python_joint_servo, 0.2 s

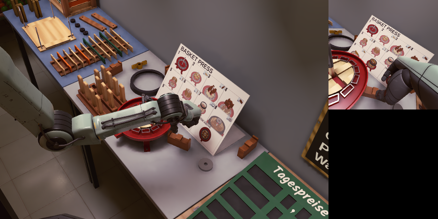R joints 2 15 87 27 -76 -34, 638 92 119, -8 12 -99, 83 56 0, 18, tips 20 30 149, 20 82 150, 8 52 90, -13 48 80. Torso joints 827. Base. Camera 371 -740 1103, 17 68 -72, 97 -23 0
arm.servo_j([0.040, 0.268, 1.514, 0.476, -1.328, -0.590])
arm.gripper.move(0.018)
arm.move_thumb(0.020, 0.030, 0.149)
arm.move_index(0.020, 0.082, 0.150)
arm.move_middle(0.008, 0.052, 0.090)
arm.move_ring(-0.013, 0.048, 0.080)
torso.move(0.827)
base.move(0.000, 0.000, 0.000)

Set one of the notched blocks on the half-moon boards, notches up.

arm.servo_j([0.073, 0.338, 1.326, 0.562, -1.309, -0.820])
arm.move_middle(0.008, 0.052, 0.089)
